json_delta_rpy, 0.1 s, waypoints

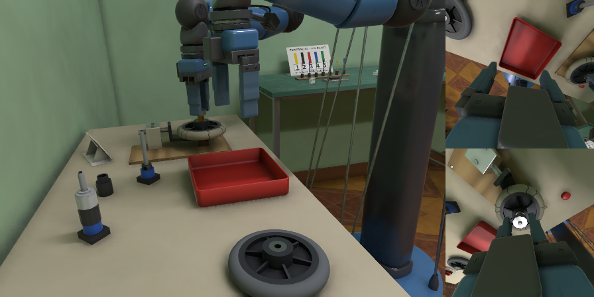R 473 -121 105, 0 0 -100, -71 -70 0, 39. L 500 129 167, 0 0 -100, 0 -100 0, 94. Base. Camera 754 642 298, -38 -86 -35, -90 42 -6

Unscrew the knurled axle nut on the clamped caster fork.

{"right": {"position": {"x": 0.0, "y": 0.0, "z": -2.0}, "rotation": {"roll": 0.0, "pitch": 0.0, "yaw": -41.8}}, "left": {"position": {"x": -0.6, "y": -0.3, "z": -0.2}}, "base": {"forward": 0.1, "left": -0.3, "turn_left": 0.0}}
